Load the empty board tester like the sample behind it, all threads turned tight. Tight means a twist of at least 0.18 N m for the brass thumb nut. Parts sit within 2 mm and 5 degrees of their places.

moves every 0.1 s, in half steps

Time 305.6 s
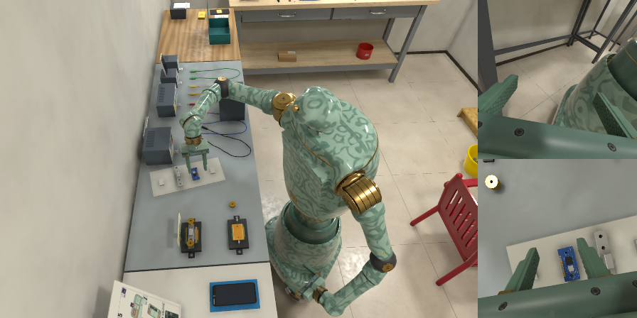C550 R451776463507592462404497473056e476732550 L558868390441535573576493565110e628791373

R467522553497494491500
R484526527
R495518510
hold
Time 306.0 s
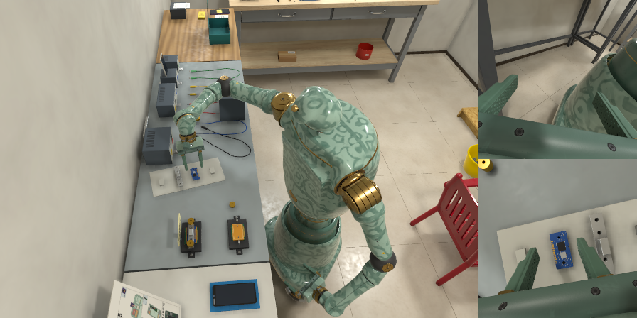C550 R447780471512591461404500471056e479733554 L558868390441535573576493565110e628791373

hold
hold
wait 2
R501498497
hold
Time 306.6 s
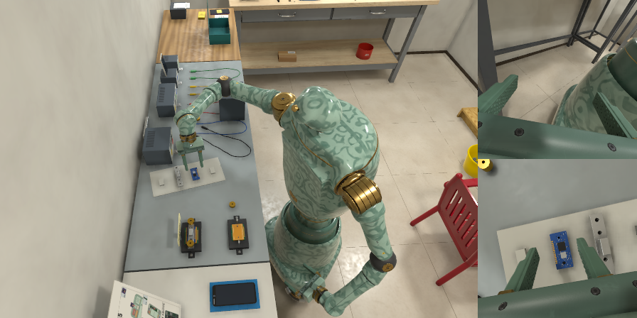C550 R447780471512591461404500471056e479733554 L558868390441535573576493565110e628791373

hold
R500498500
hold
R500500500500500500485
R500506500
R500516500
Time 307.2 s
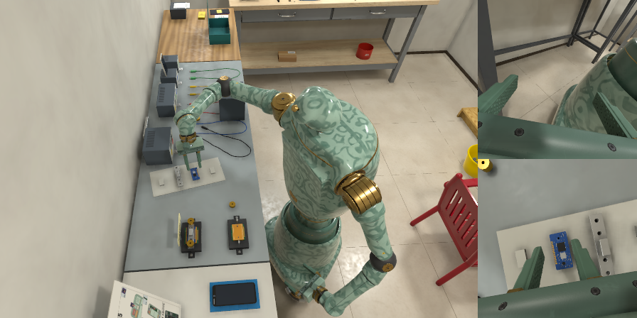C550 R447781470512591461404500471041e479733553 L558868390441535573576493565110e628791373

R500528500
R498538501
R498538501
R499528503
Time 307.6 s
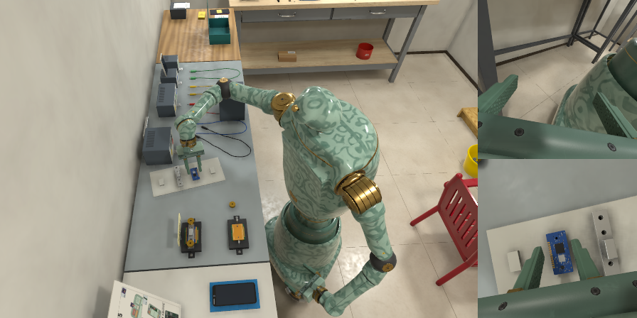C550 R446788470512591461404500471041e479736553 L558868390441535573576493565110e628791373

R501520502500502500500
R500516500
R500512500
hold
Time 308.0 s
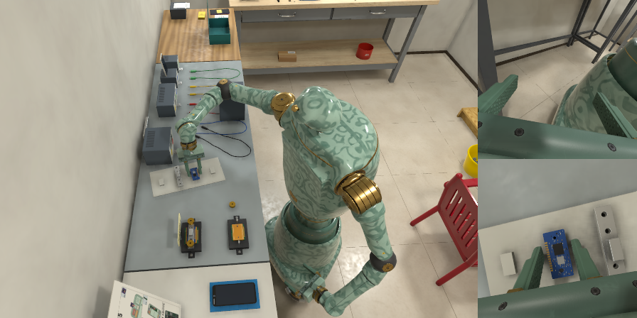C550 R446792471512591461404500471041e479737553 L558868390441535573576493565110e628791373

hold
R502498499500500500460
hold
hold
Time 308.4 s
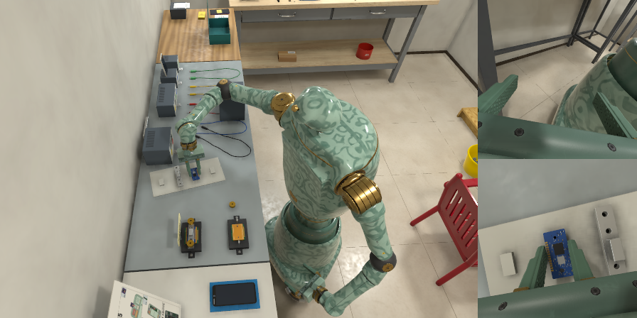C550 R446792470512591461404501471031e479737553 L558868390441535573576493565110e628791373

hold
hold
R501488502
R501468502
R509446489501500502500
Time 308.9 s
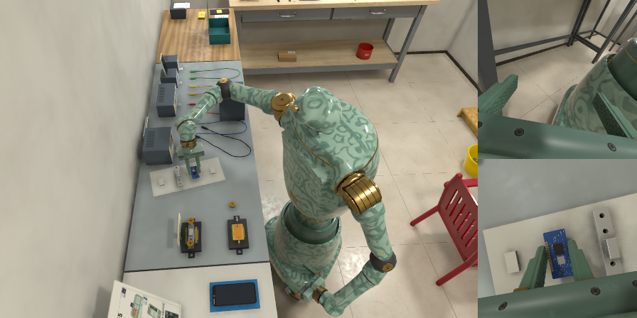C550 R446789471512591461404500471031e479736553 L558868390441535573576493565110e628791373

R519428470501502504500
R531434449504506511500
R542454431508510523500
R548478418512512534500
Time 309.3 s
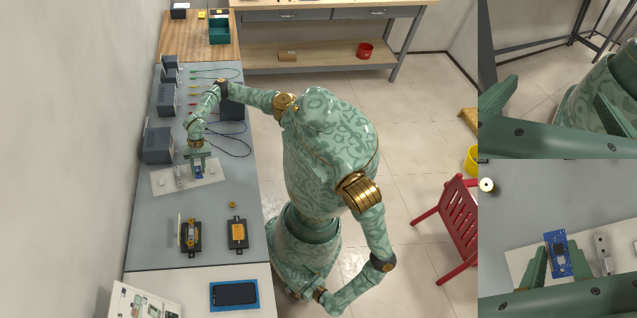C550 R453776458498594465403489476031e476733549 L558868390441535573576493565110e628791373

R549490414512516542500
R551494413507516540500
R554494412503514527500
R556496411500512513500
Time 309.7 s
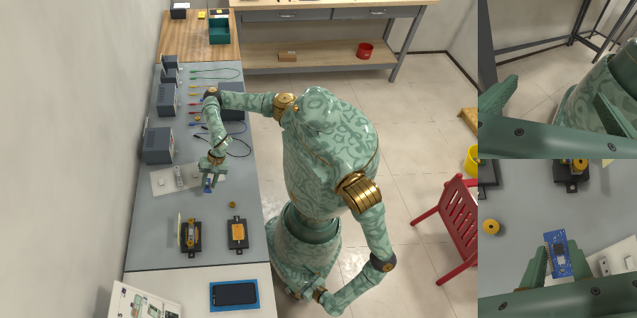C550 R465775440473592471406468485031e467731529 L558868390441535573576493565110e628791373

R558498410498510505500
R562500409493506492500
R566500408490502476500
R568500409485500463500
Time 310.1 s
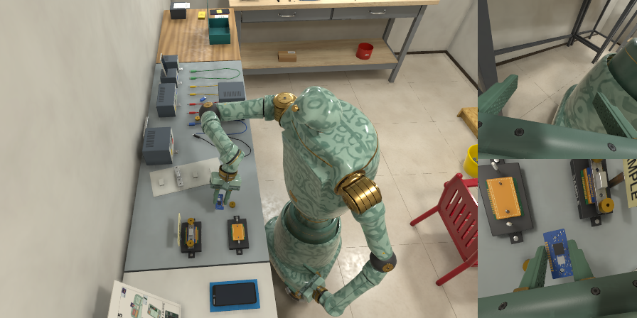C550 R478775420481593468403477491031e464733507 L558868390441535573576493565110e628791373

R570500408483498457500
R568504409485498463500
R565508410489500474500
R550516430493502485500
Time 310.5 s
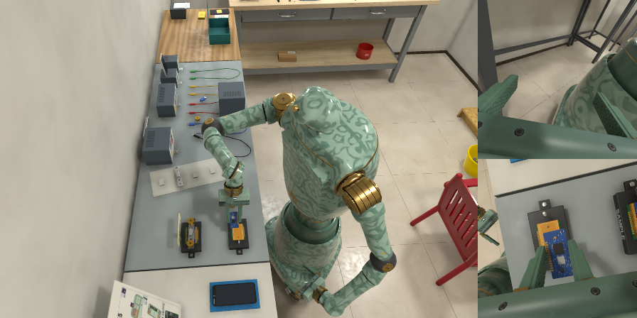C550 R492776401502592460400499492031e467741492 L558868390441535573576493565110e628791373

R530526458
R511522482
R502510495
hold
